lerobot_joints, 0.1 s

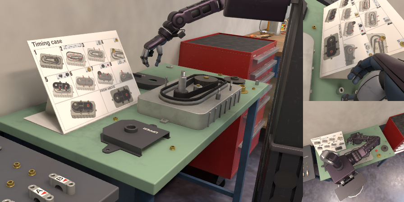R joints 19 74 -51 108 66 -30 -5, 404 -284 145, 1 -2 -100, 81 59 0, 26, tips 12 20 104, 20 58 105, 6 58 106, -8 34 55, -18 33 50. Torso joints 883. Base. Camera 41 1000 455, 25 -91 -33, -96 -29 7
{"j1.pos": 18.7, "j2.pos": 73.9, "j3.pos": -50.7, "j4.pos": 108.1, "j5.pos": 65.5, "j6.pos": -29.9, "j7.pos": -4.6, "grip.pos": 32, "thumb_x.pos": 12.2, "thumb_y.pos": 19.7, "thumb_z.pos": 104.4, "index_x.pos": 19.9, "index_y.pos": 58.2, "index_z.pos": 105.0, "middle_x.pos": 5.6, "middle_y.pos": 58.3, "middle_z.pos": 105.5, "ring_x.pos": -8.0, "ring_y.pos": 33.6, "ring_z.pos": 55.1, "little_x.pos": -18.3, "little_y.pos": 32.8, "little_z.pos": 50.0, "t1.pos": 882.9, "forward.pos": 0.0, "left.pos": 0.0, "turn_left.pos": 0.0}

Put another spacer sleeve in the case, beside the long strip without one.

{"j1.pos": 19.0, "j2.pos": 73.7, "j3.pos": -50.8, "j4.pos": 107.6, "j5.pos": 66.2, "j6.pos": -30.0, "j7.pos": -5.3, "grip.pos": 32, "thumb_x.pos": 12.2, "thumb_y.pos": 19.8, "thumb_z.pos": 104.4, "index_x.pos": 19.9, "index_y.pos": 58.4, "index_z.pos": 105.0, "middle_x.pos": 5.7, "middle_y.pos": 58.2, "middle_z.pos": 105.5, "ring_x.pos": -7.9, "ring_y.pos": 33.7, "ring_z.pos": 54.9, "little_x.pos": -18.2, "little_y.pos": 32.9, "little_z.pos": 50.1, "t1.pos": 882.9, "forward.pos": -0.4, "left.pos": 0.1, "turn_left.pos": 0.0}
